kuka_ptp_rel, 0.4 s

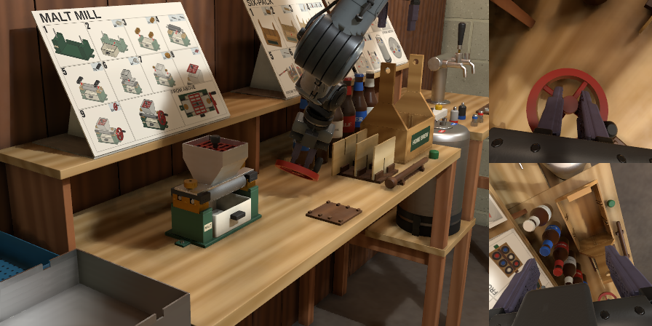R joints -36 117 18 117 -60 10 -124, 396 -419 1174, 2 2 -100, -98 22 -2, 94. L joints 21 36 -69 99 -20 -55 -154, 397 102 879, 40 -13 -91, -85 -42 -31, 23. Torso joints 709. Base. Camera -347 1329 1332, 57 -76 -30, -80 -60 0

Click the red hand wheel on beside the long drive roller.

R: PTP_REL {A1 0.08, A2 0.03, A3 0.04, A4 0.04, A5 -0.05, A6 0.08, A7 0.06}
L: PTP_REL {A1 6.96, A2 -1.94, A3 -8.82, A4 0.09, A5 -2.96, A6 -21.03, A7 4.98}
L: GRIP(0.4)
